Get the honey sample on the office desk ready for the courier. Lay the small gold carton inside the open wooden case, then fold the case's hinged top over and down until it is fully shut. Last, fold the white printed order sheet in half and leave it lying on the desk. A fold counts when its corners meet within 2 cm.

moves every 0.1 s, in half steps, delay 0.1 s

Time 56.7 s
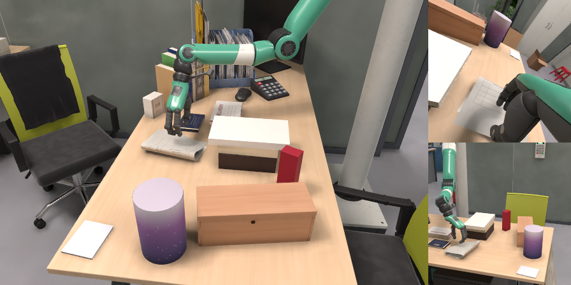C533 R471662527506599508458510410046t522525653i530591655m506591655

R493538532
R496546512504500500500
R498544500
R500534496
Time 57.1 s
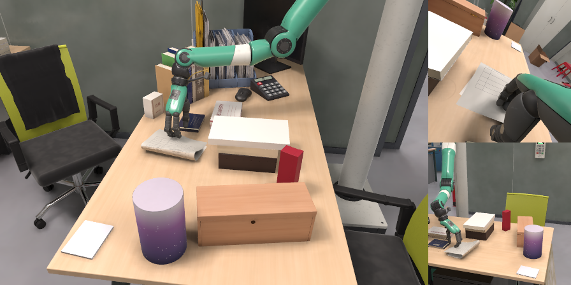C533 R470671531507599510457512410046t522525653i530591655m506591655

R500522494
R496512488
R493504480
R495504476
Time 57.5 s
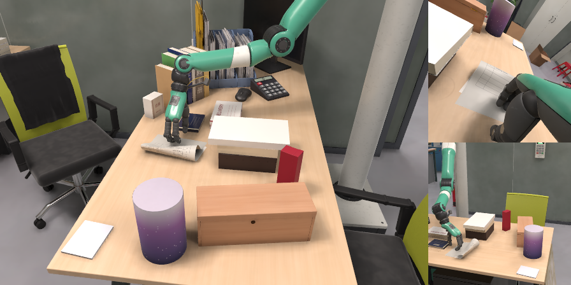C533 R469674529507599510457512410045t522525653i530590654m506591654

R495502476i499502500
R493502476
R493502476
R493502478i500502501
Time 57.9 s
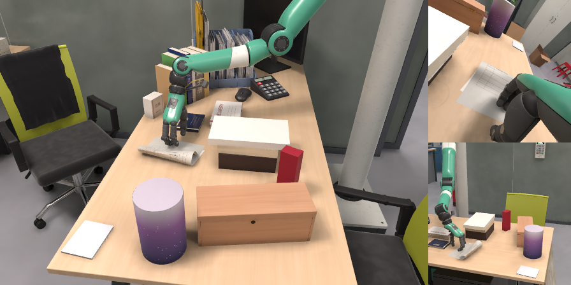C533 R467674524507599510457512410045t522525653i529590654m506590654

R493502480
R498502486m500502501
hold
Ri500503500m500501500
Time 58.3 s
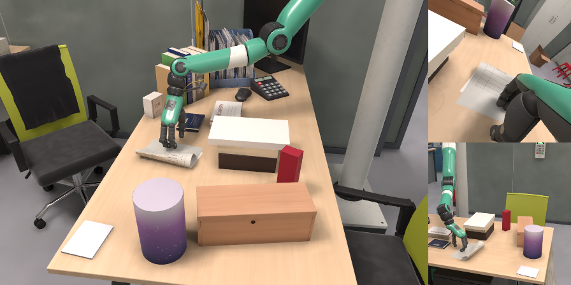C533 R466674521506599510457512410046t522525653i529591655m506591655

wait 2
R502494500
R502484502
R500478500i501500500
R500476500i500499500
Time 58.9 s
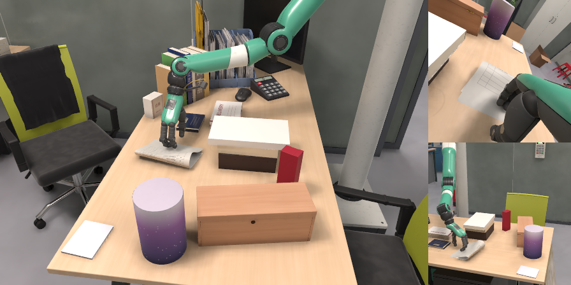C533 R467672521506599510457512410047t522525653i529593655m506592654

R500470496496500500500m500499500
R500464492492500502500i500499500
R495464478490500504500
R493472460490500504500
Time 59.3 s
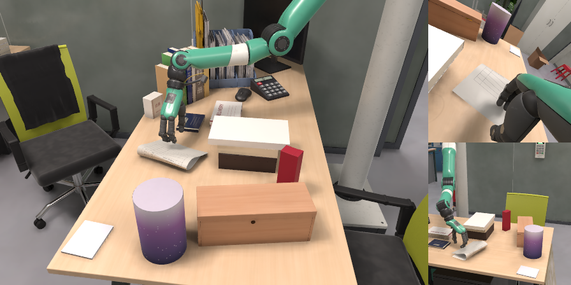C533 R467665519505600507457508410046t522525653i530592655m506591654

R490484446492500504500
R488496440492500504500
R490500448
R493500466496500502500
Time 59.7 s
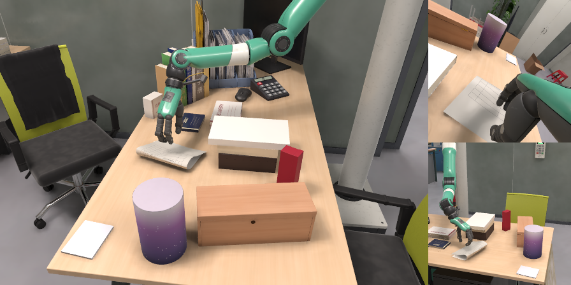C533 R464662507502600501457501410046t522525653i530592655m506591654

R495500482
hold
hold
hold
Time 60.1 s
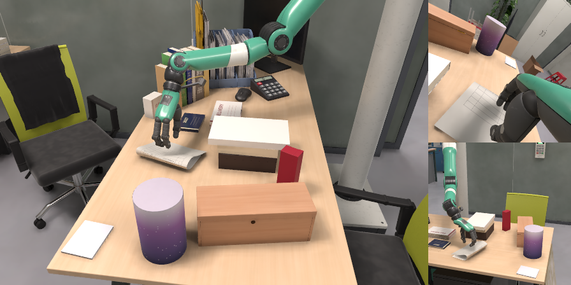C533 R463662504501600499457500410046t522525653i530592655m506591654

hold
R496500506500500506500t500502500i500497500m500497500
R488500512500498512500t500507500i500492500m500492500
R481502519499498520500t500511500i500488500m500489500
R475502525499498528500t500501500i500498500m500499500
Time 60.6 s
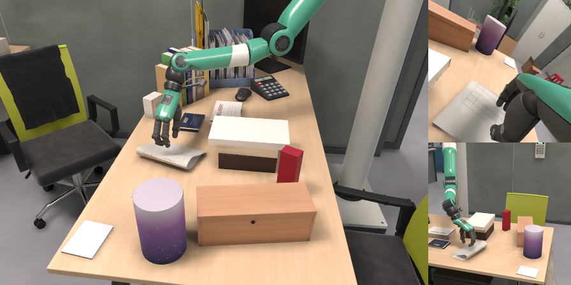C533 R461662506495600499458497409037t522529653i530586655m506586655

R473504527499498532500t500508499i500494499m500497499
R469504529499498534500t500501500i500497500m500497500
R467510531499496534500
R467514531499496534500i500501500m500501500
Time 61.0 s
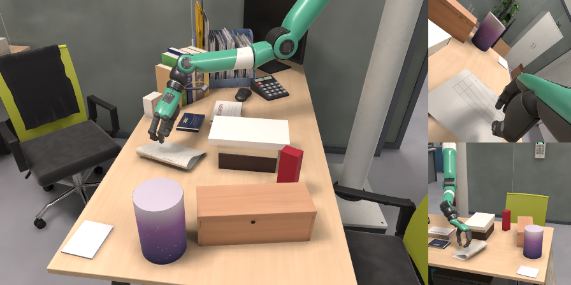C533 R454663512471596498461486409025t522535653i530580654m506581654

R465520531499498532500t501509498i500494498m500498499
R467526531499498530500t500501500i500499500m500499500
R475522523499498524500t500502500i500498500m500499500
R484514515501500516500t500507498i500495499m500497499
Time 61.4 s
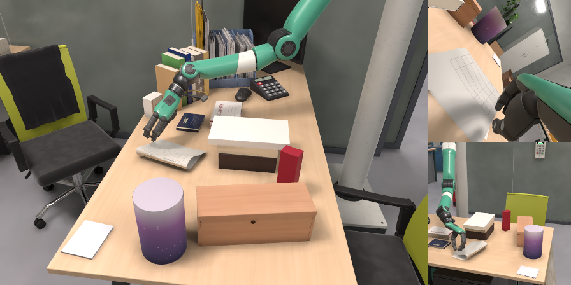C533 R445668518450587496468477408020t522538652i530577654m506579654

R492506508500500508500t499499501i500502500m500500501
Rt500501500i500499500m500499500
Rt499495502i500505501m500501501
R500498498t500497501m500501500
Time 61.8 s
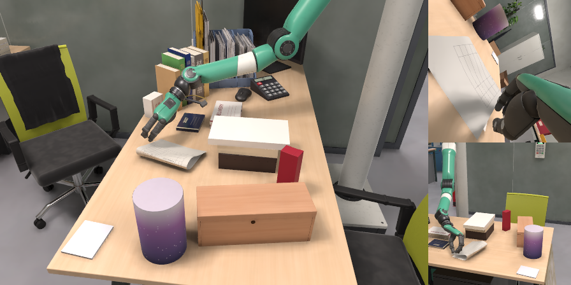C533 R444669520446584496469476408018t522540652i530577654m506578654

hold
hold
R500506500
R500514500498498500500
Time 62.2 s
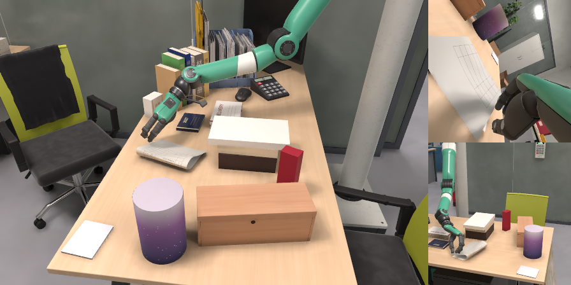C533 R444669520446584496469476408022t521537653i530579654m506579654

R500518500496496502500
R500518502
R502516502498496500500
R500514500496496500500
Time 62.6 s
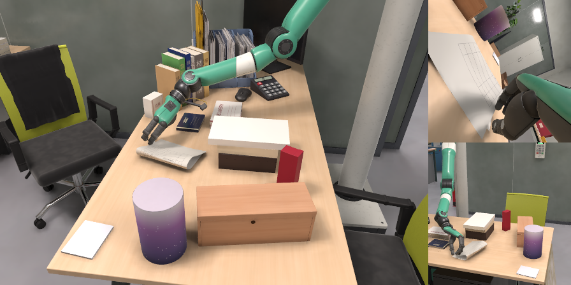C533 R444673520445583493471474408022t521537653i530580654m506579654

R500508500
hold
hold
hold
R500506496510500496500t501496500i500502500m500502500
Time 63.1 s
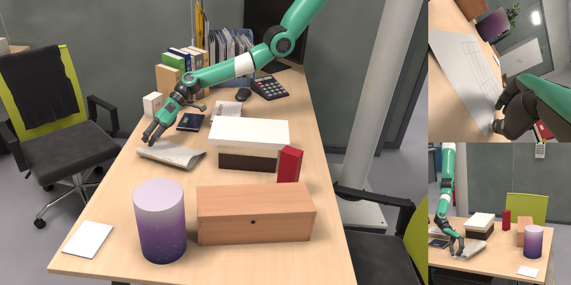C533 R444674519445583491473472408022t520537653i530580654m506579654

R500506492518500493500t501495500
R500504490514500496500t502491500i500505500m500505500
R500502492506500498500i500502500m500503500
R498502494504500498500t503489501i500505500m500505500
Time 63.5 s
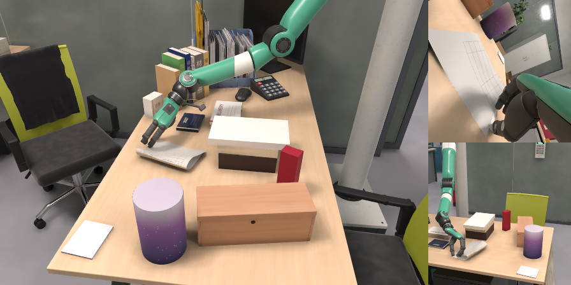C533 R443674518447585499472481406029t520534652i530583654m506583654

R498502494504500498500t503491501i500503500m500503500
R500502494504500500500t503488501i500506500m500505500
R502504494i500503500m500503500
R502504494502500498500t503488500i500505500m500505500
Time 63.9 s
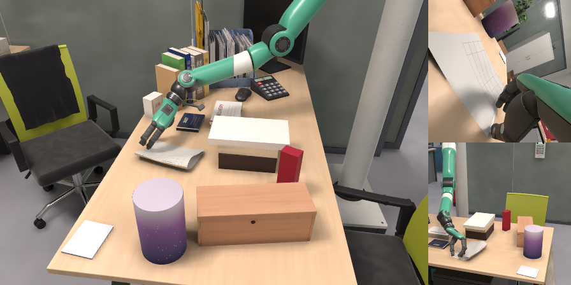C533 R443674517448585501472484405042t521526653i530588654m506588654

R500504496504500498500t503491500
R500504496t503489500i500506500m500506500
R500504496i500504500m500504500
R500504494502500498500t503490501i500505500m500505500
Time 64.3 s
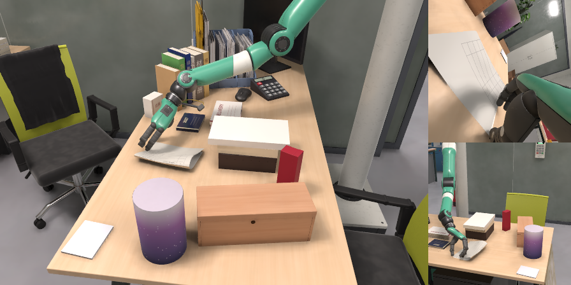C533 R442674515448585503472486405055t521518652i530594654m506594655

hold
R502504498
Rt503496500
Rt504498500
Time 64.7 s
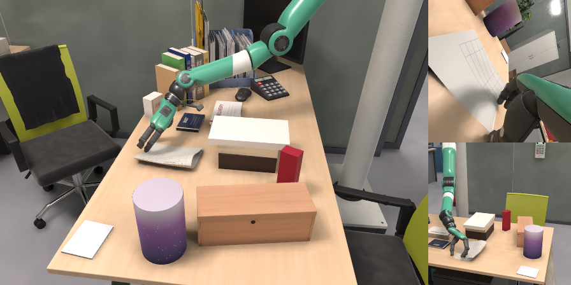C533 R442674515449586504472488405064t521513653i530597654m506597655

Rt504500500
Rt504501501
R502504498506500498500t504502501
R502502496514500496500t504503501
R500500494520502493500
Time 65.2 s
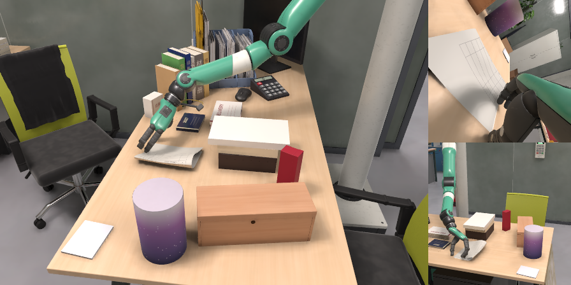C533 R442674514450586509472494404063t522514654i530597654m506597655

R500496498522502493500t502503500
R504494506516508493500t499503500
R513498516508516496500t497502499
R515500522502520498500
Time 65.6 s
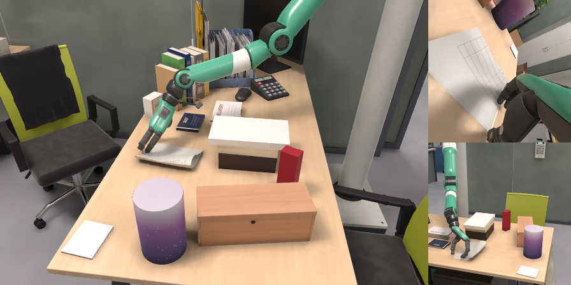C533 R444673516455587522466506406060t523518654i530598654m506597655

R517500521500522498500
R517498521498520498500
R515494518498514500500
R508486514496508502500
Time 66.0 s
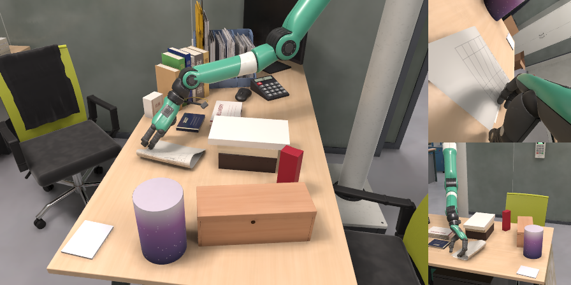C533 R447673521459587526453505412060t522518653i530598654m506597655

R504482510494502504500t500503500i500497500m500498500
R500482506492498504500i500498500m500499500
R498484500492496504500t500509499i500494499m500497499
R498484496492496502500t500503500i500497500m500496500
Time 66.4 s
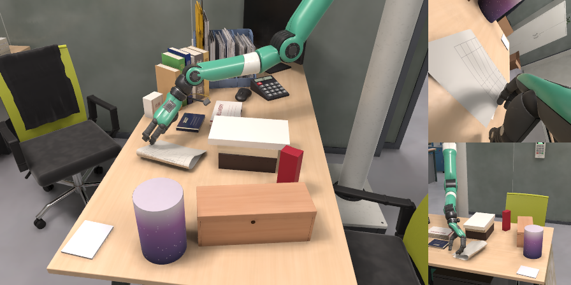C533 R448669522457588521454499411054t522522653i530595654m506596654

R498486496492494502500t500503500m500498500
R498492496492494502500t500510499i500493500m500495500
R498498496492496502500t500503500i500496500m500496500
R498500498492496502500t500502500i500496500m500495500
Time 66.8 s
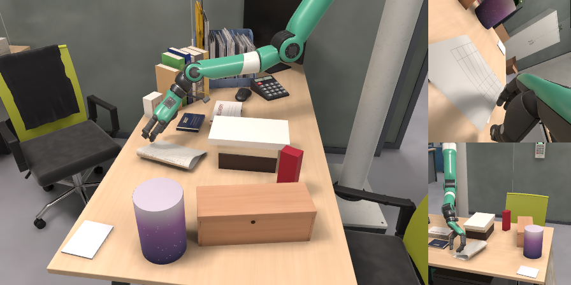C533 R447667521455588514457493410040t522530652i530588654m506591654

R498500498492494502500t500500501m500499500
R498502498492494504500t500509499i500494499m500498499
R496500496492494504500t500502500i500497500m500496500
R496500496492494502500t500503500i500497500
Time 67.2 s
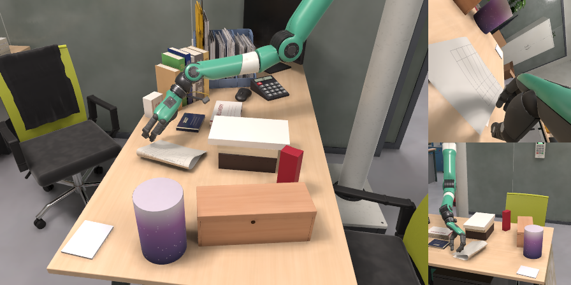C533 R447667520452587507461486409032t522533652i530584654m506587654

R496500498490494502500t500501501i500498501m500496501
R498504498490496502500i500497501m500496501
R496502498492496502500t500503500i500496500m500495500
R496502496492494502500t500504500i500494500m500494500
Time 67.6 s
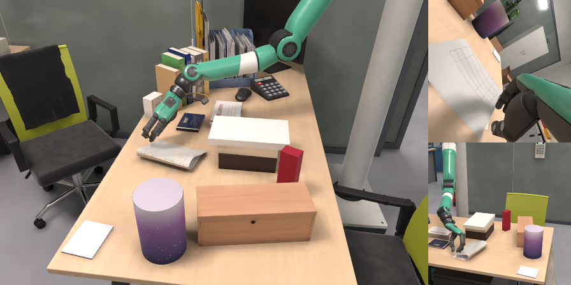C533 R446668519450587500465480409027t522534653i530581655m506582655

R496500498492494502500m500495500
Rt499504500m500497500
Rt500504499i500496499m500498499
Rt500501500i500499500m500499500
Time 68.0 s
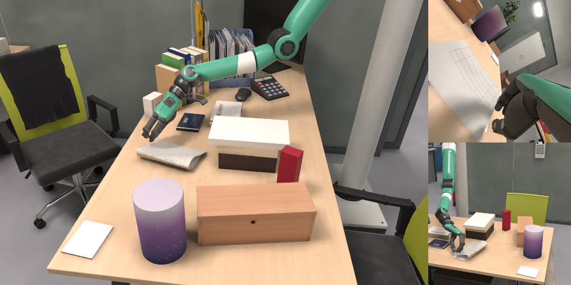C533 R445668518450586495467476409016t522540653i530575654m506577654

hold
R500502498i500502500
R496506498500496502500i500501500
R494510498502492506500
R494514498502492506500
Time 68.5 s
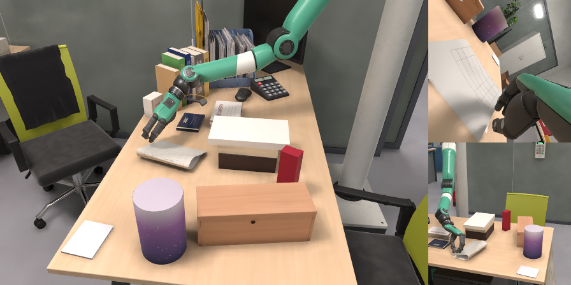C533 R444669518448585494471476407018t522539653i530577655m506576655

R496516496504494504500
R496516496506496502500
R498514494
R498510492504500500500
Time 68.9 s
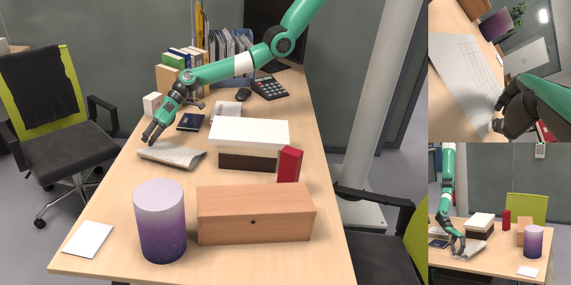C533 R443673517447585495474479406018t522539653i530577655m506576655

R498506492
R498506494496500500500
R500508498490500500500
R500504502
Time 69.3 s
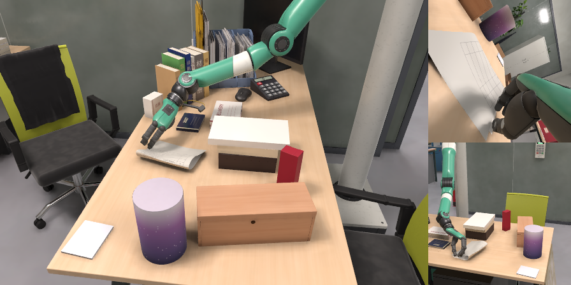C533 R443674516446584494474476406017t521539653i530577655m506576655

hold
hold
R500502496502500500500t501497501i500502500m500503500
R498502492504500500500t501496501i500503500
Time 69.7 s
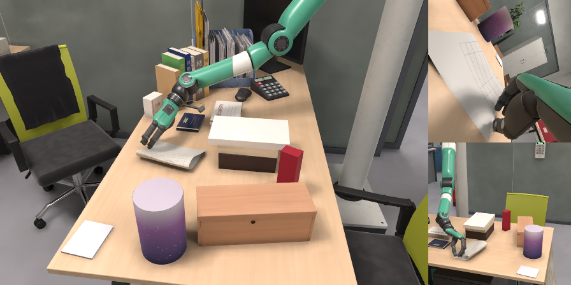C533 R443674516446584494474476406018t521539653i530577655m506577655

R498502488506500498500t501493501i500505500m500505500
R498502488506500498500t502495500i500502500m500502500
R498502490506500498500t502491500i500505500m500505500
R500502492t502495500i500501500m500501500
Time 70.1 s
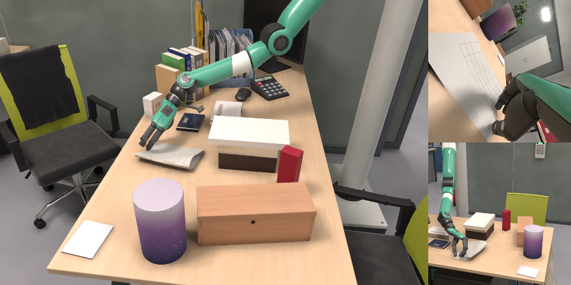C533 R442674514447585498474481405028t520533653i530581655m506582655

R500502494504500500500t503491500i500506500m500506500
R500502494504500498500t503495500i500502500m500502500
R500502494504500498500t503491500i500506500m500506500
R500502494t503492500
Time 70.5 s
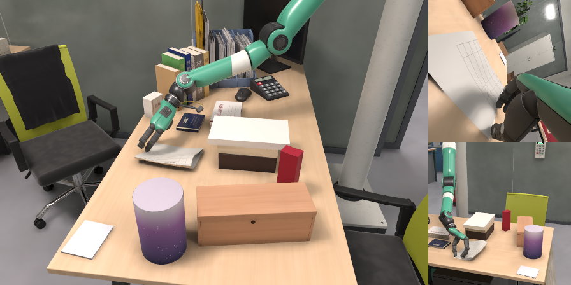C533 R442674512448585501473484405039t521527653i530586655m506586655

hold
hold
hold
R502502498508500498500t503497501
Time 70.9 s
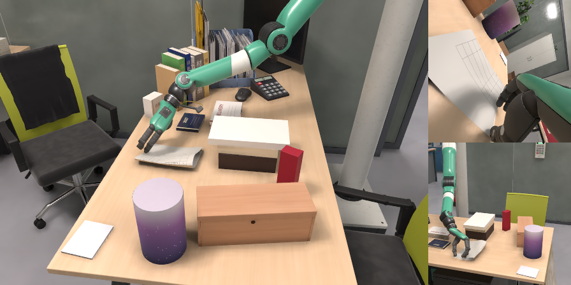C533 R442674512448585501473485405046t521523652i530589655m506589655

R502502496516500495500t503498501
R500500496520500493500t503499501
R500496498524502491500t502501501
R504496506520508491500t500503500
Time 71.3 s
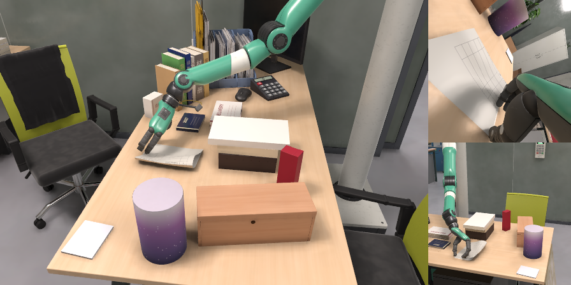C533 R442674512452587514473500404048t524522654i530590655m506589655

R509496518512514492500t498504500
R515498528504518490500
R517500531498522490500
R519500533496526490500
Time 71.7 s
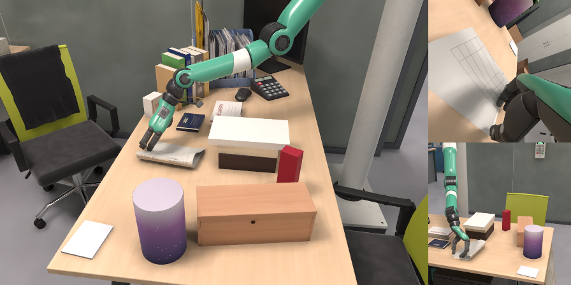C533 R445673517461589523461506408044t522526654i530590655m506589655

R521502533496526488500
R525502531496526488500
R527502531496526488500
R529502529496526488500
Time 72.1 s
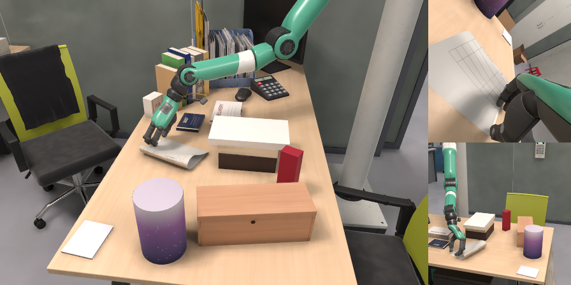C533 R451673524474593526444507418044t522526654i530590655m506589655

R527502527494526488500
R525498523494522488500
R521494517494516490500t499498500i500502500m500503500
R510484510492510492500t499496500i500505500m500505500
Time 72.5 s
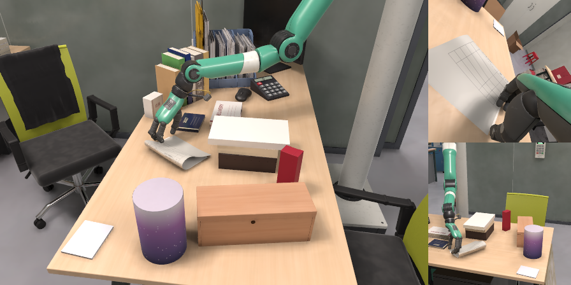C533 R457673529485596524432508427044t522525654i530590655m506590655

R502474502490504494500i500504500
R502468486488498494500
R505468472484496493500
R503466464482496493500
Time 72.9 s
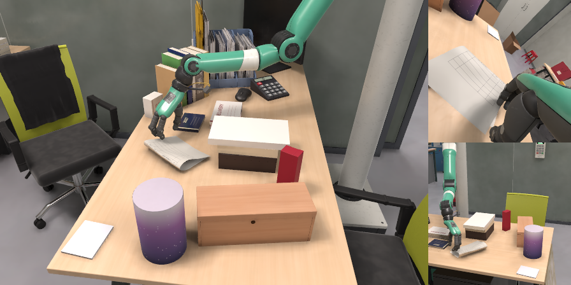C533 R458667526490598514432504427052t521522654i530594655m506594655

R501470462482496493500
R497480464486498492500
R493490472492500492500
R494494486
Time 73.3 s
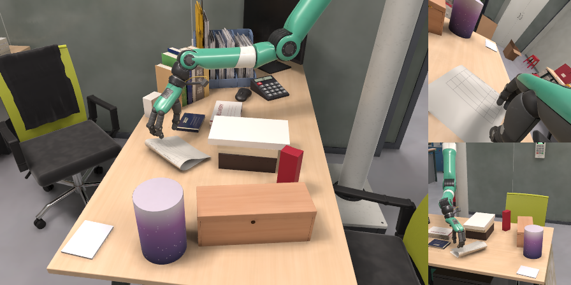C533 R458662519496600504433500426052t521522654i530594655m506594655

R498498496
hold
hold
R490506494
R480512489
